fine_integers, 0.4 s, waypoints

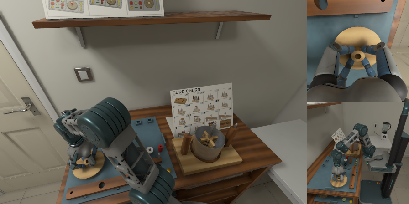R 447 385 51, 0 1 -100, 73 69 0, 34, tips 0 -26 156, 26 0 157, 0 27 157, -27 0 157. Base. Head -13 38. Camera 24 144 709, 77 -18 -62, -23 -97 0
44698,38473,5070,-12435,-28822,-80,3438,0,-2597,15649,2632,0,15714,0,2741,15723,-2715,0,15695,0,0,0,-2285,6638

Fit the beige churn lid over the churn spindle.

44209,34580,9483,-12433,-28821,-76,1910,0,-1396,15149,581,0,14763,0,639,14772,-814,0,14794,-2,-3,2,-2258,6626
